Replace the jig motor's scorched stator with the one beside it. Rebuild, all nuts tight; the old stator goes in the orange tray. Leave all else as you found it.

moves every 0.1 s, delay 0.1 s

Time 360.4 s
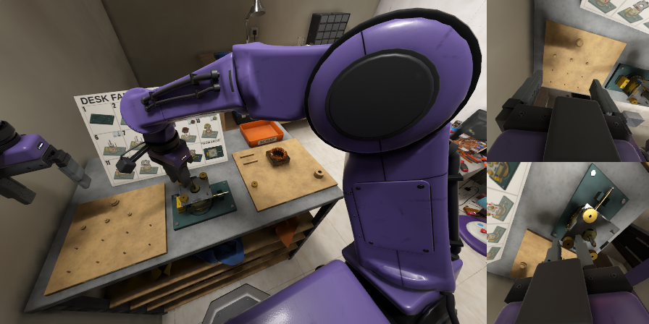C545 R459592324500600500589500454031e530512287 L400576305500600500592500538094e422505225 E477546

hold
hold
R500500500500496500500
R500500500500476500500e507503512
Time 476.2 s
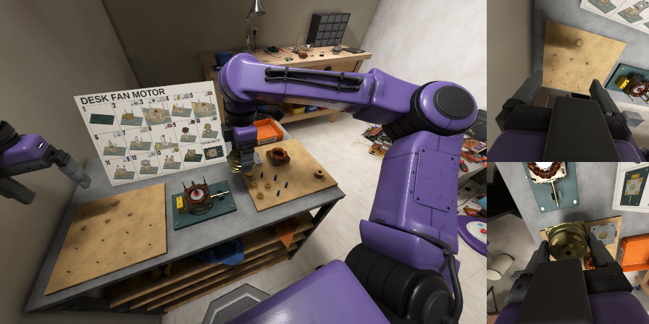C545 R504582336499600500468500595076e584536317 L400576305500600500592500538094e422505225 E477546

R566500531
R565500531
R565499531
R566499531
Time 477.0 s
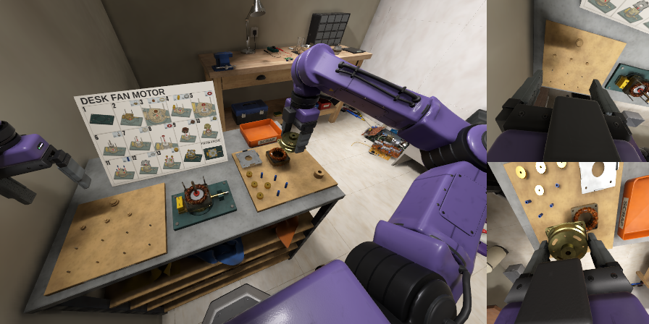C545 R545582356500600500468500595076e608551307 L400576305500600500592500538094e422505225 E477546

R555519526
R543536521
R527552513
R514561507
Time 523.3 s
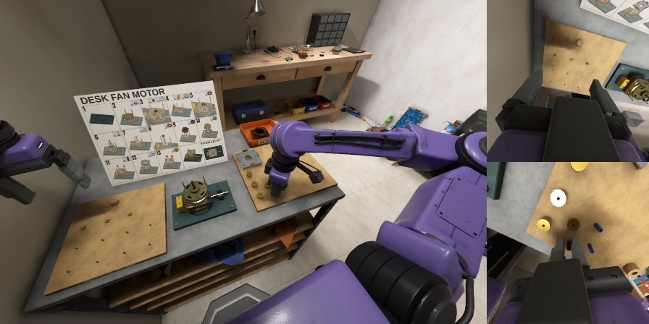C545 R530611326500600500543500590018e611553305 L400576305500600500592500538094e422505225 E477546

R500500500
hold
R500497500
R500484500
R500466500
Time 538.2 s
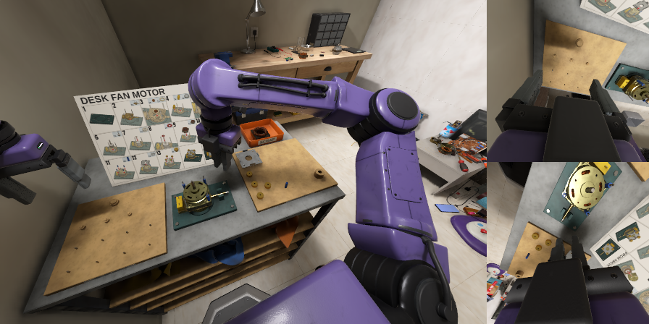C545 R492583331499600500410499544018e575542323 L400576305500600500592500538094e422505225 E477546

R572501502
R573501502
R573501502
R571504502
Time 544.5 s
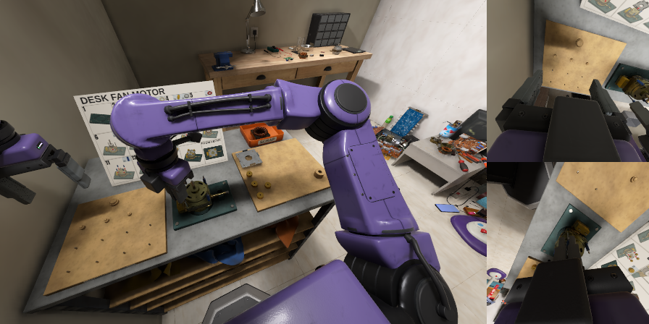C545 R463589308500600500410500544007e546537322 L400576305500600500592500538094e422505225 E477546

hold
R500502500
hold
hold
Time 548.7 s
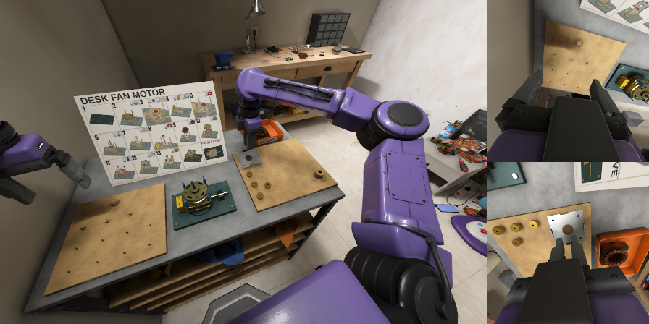C545 R509596367501600500465500594018e580547324 L400576305500600500592500538094e422505225 E477546

hold
hold
R500505500500500500540
R500511500500500500540
R501516500500500500540
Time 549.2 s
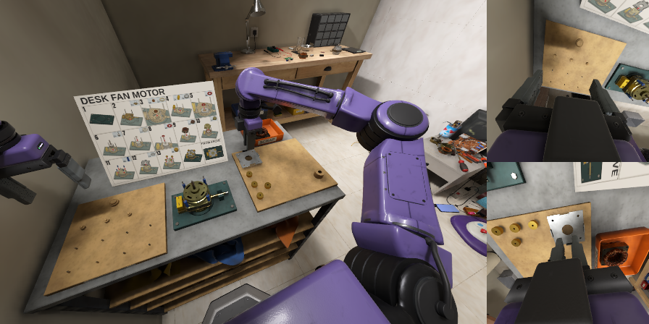C545 R509597367501600500465500594026e580548324 L400576305500600500592500538094e422505225 E477546

R501518500500500501537
R500524500e503514504
R500528500
R500529500500500500500
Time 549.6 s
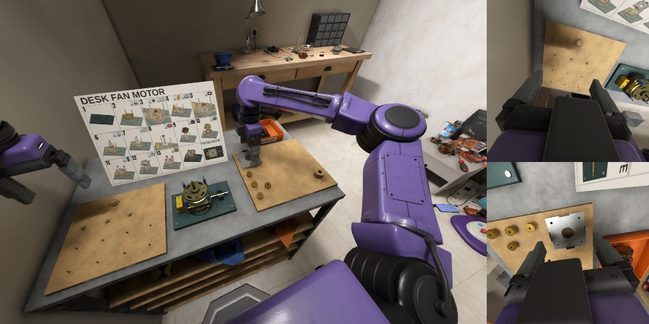C545 R509601367500600500465500594094e581550325 L400576305500600500592500538094e422505225 E477546

R500526500
R500518500
hold
hold
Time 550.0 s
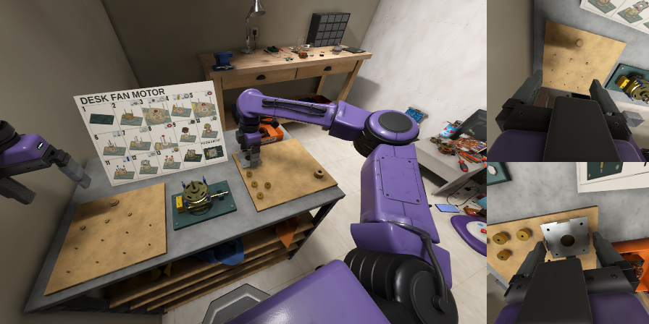C545 R509611367500600500465500594094e582554326 L400576305500600500592500538094e422505225 E477546

hold
hold
R500500499500500500460
R500500499500500500460
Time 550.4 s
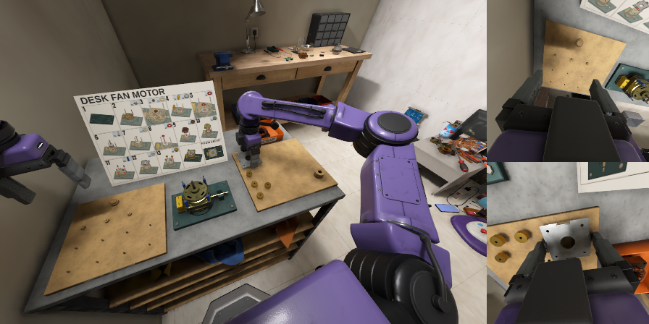C545 R509612367500600500465500594094e582554326 L400576305500600500592500538094e422505225 E477546

R500500500500500500460
R500500500500500500490
R500497500500500500490
R500484500500500500490
R500468500
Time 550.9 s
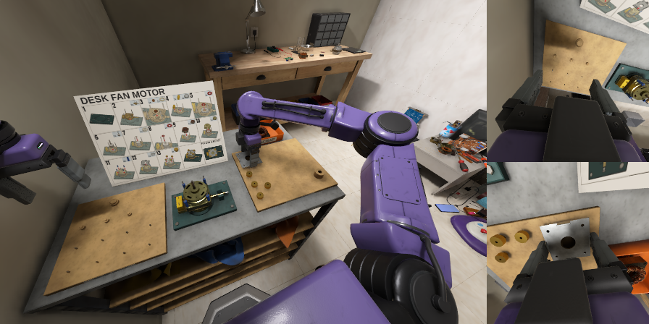C545 R509611367500600500465500594084e582554326 L400576305500600500592500538094e422505225 E477546

R500450500e496481495
R499439498500501500500e493476494
R493436492e490473493
R485441482e487472492
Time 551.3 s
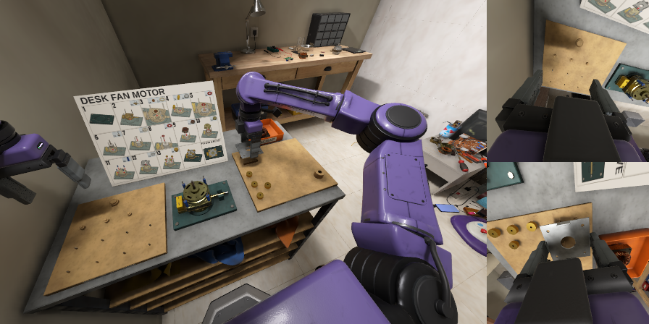C545 R509597367500600500466500594084e581549325 L400576305500600500592500539094e422505225 E477546

R474458469
R465475457
R459489450
R456496446499501500500e478484497
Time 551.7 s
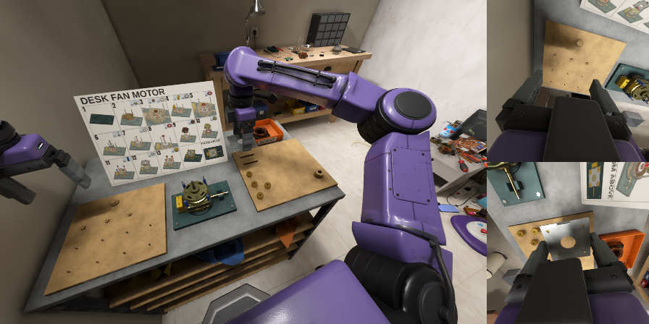C545 R501584358500600500466500594084e577541322 L400576305500600500592500538094e422505225 E477546

R456499445e475486497
R455499445e472486497
R456500445500501500500e469485495
R455500444e466485494
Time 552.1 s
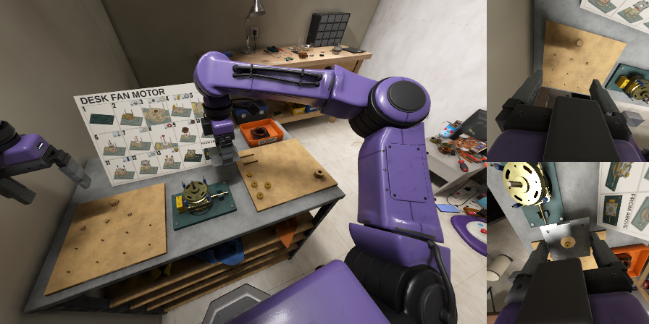C545 R487583341500600500467500594084e569536321 L400576305500600500592500538094e422505225 E477546

R455500445e463486492
R457501447e463487491
R467509459e471494495
R479518473
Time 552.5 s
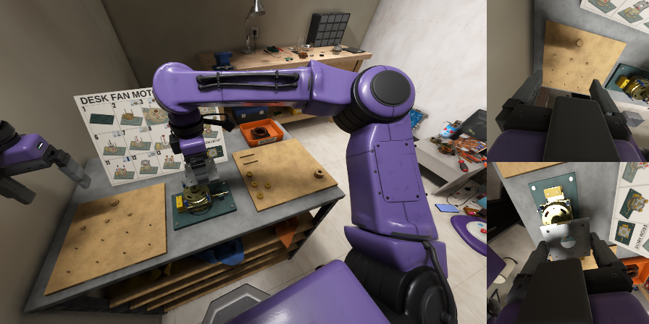C545 R473583324501600500467500595084e558531319 L400576305500600500592500538094e423505225 E477546

R490522487
R496520495
hold
hold
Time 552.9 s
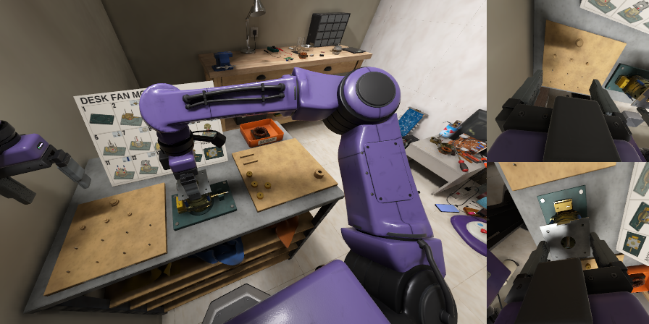C545 R469590319501600500467500595084e552531319 L400576305500600500592500538094e422505225 E477546

hold
R500500500
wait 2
R500501500500501500500
R500503500
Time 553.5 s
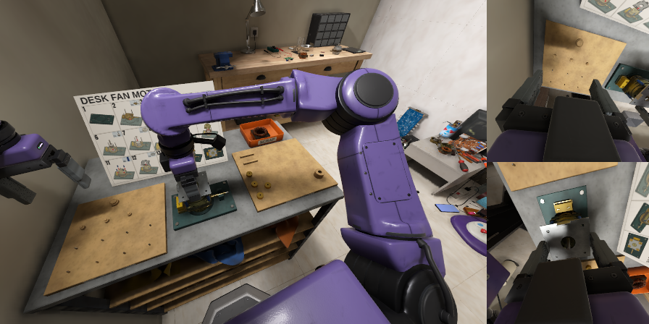C545 R469591319500600500467500595084e552532320 L400576305500600500592500538094e422505225 E477546

R501504500
R501504500
R501504500
R500504500
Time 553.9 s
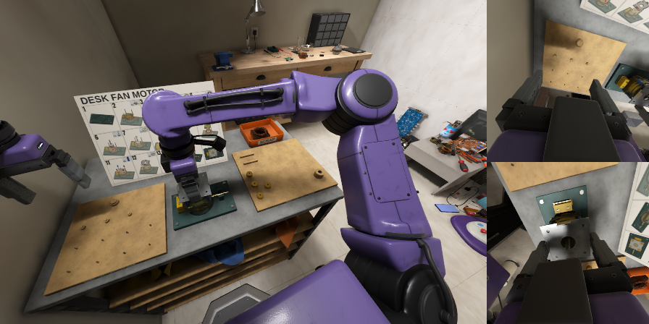C545 R469592319500600500468500595084e552532320 L400576305500600500592500538094e422505225 E477546

hold
hold
hold
hold
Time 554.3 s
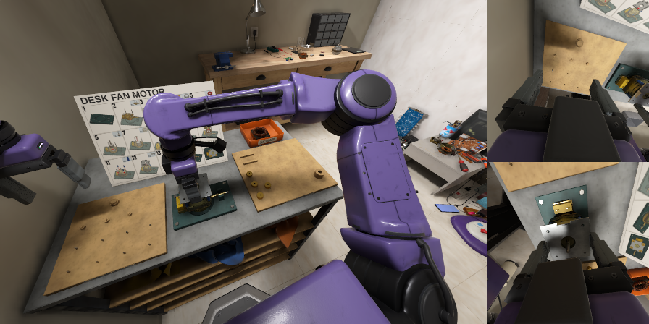C545 R469593319500600500468500595084e552533320 L400576305500600500592500538094e422505225 E477546

R500504500
R500508500
R500508500
hold
hold
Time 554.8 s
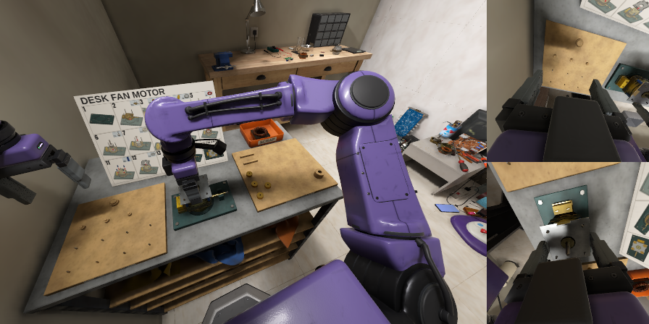C545 R469594319500600500468500595084e552533320 L400576305500600500592500538094e422505225 E477546

hold
R501500499500500500510
hold
hold
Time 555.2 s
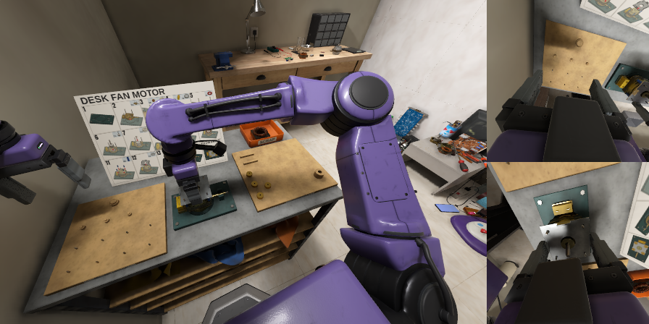C545 R469595319500600500468500595094e552533321 L400576305500600500592500538094e422505225 E477546

R500500500
R500498500
R500487501
R502475501500499500500e503493496
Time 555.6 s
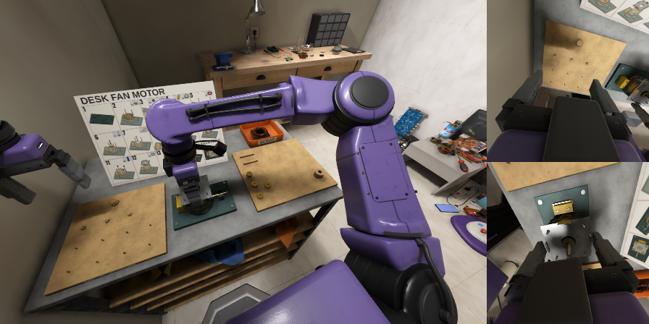C545 R469595319500600500468500595094e552533321 L400576305500600500592500538094e422505225 E477546

R513467505500497500500
R527466509500494500500
R543475515500492500500
R556486520500490500500e554508501
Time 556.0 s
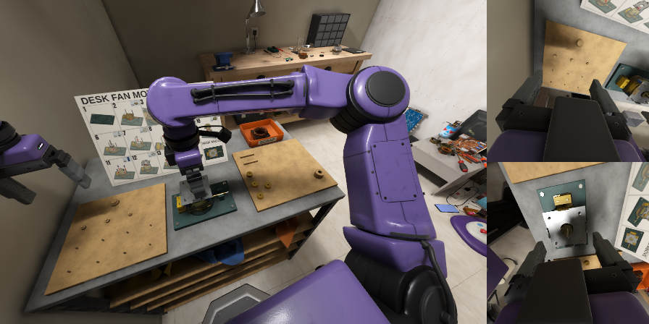C545 R472587320500600500466500594094e556531319 L400576305500600500592500538094e423505226 E477546

R564495523500489500500e561516502
R567499524500489500500e563521499
R568501524500489499500e562522495
R567504523500489499500e558525492
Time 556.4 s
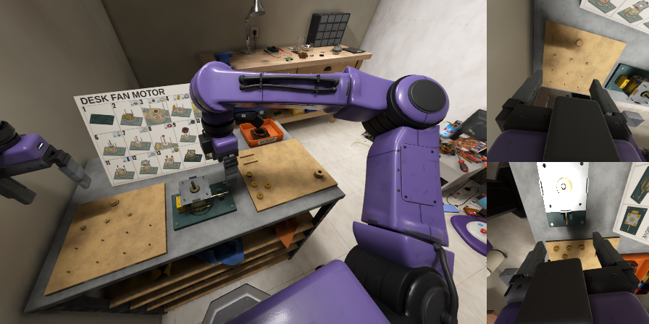C545 R490583327499600500456499590094e574534319 L400576305500600500592500538094e422505225 E477546

R558518520500490499500
R547534517500490499500
R530546511500492499500
R516549506500494499500
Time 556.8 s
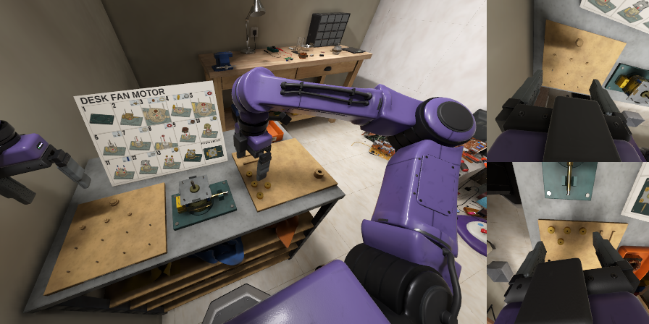C545 R510589334499600500445499583094e591543317 L400576305500600500592500538094e422505225 E477546

R506536501
R502521500500498499500
hold
hold
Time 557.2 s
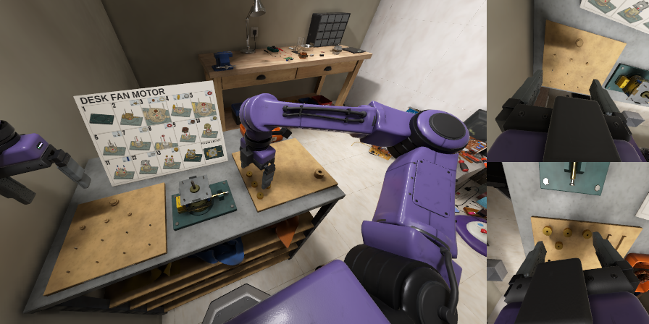C545 R513600335500600500441500581094e595549318 L400576305500600500592500539094e422505225 E477546

hold
hold
R500506500500500500460
R500512500500500500460
R501519500500500500460
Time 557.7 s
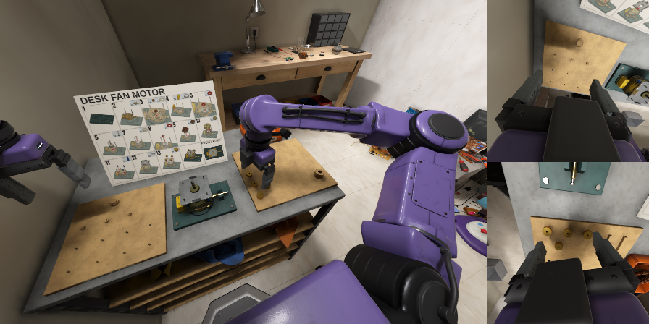C545 R513601335500600500441500581094e595550318 L400576305500600500592500538094e422505225 E477546

R501523500500500500467e502513504
R500525500
R500524500
R500517500
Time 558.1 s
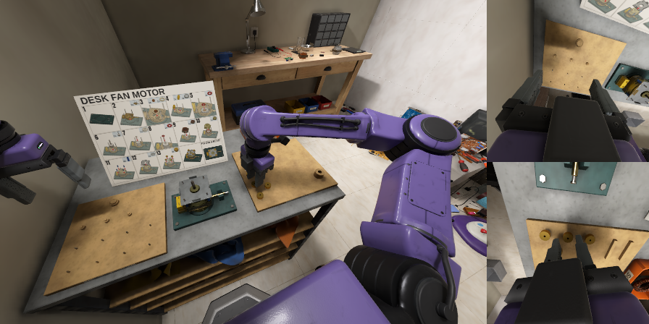C545 R513606335501600500441500581031e595553319 L400576305500600500592500538094e422505225 E477546

hold
hold
hold
hold
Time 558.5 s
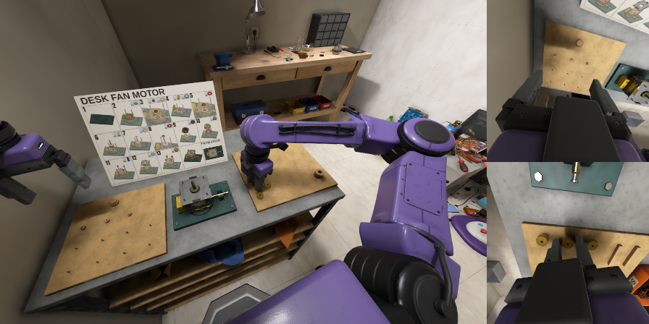C545 R513612335501600500441500581031e595555320 L400576305500600500592500538094e422505225 E477546

R500500500500500500469
hold
hold
hold
